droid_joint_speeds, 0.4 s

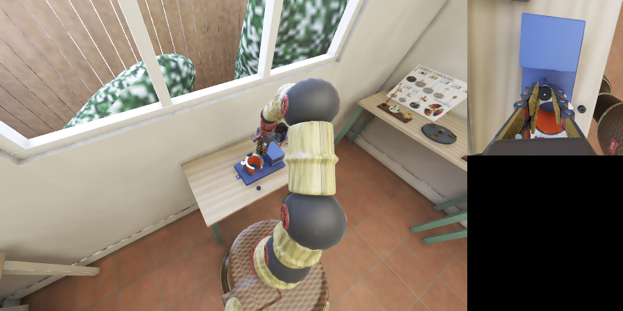R joints 24 11 37 89 -1 42 52, 537 -223 148, 0 -1 -100, -97 -26 0, 23. Torso joints 257. Camera 45 161 920, 55 -23 -80, -38 -93 0

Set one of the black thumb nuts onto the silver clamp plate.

[0.00, 0.00, 0.00, 0.00, 0.01, -0.01, 2.22, 0.90, 0.000]
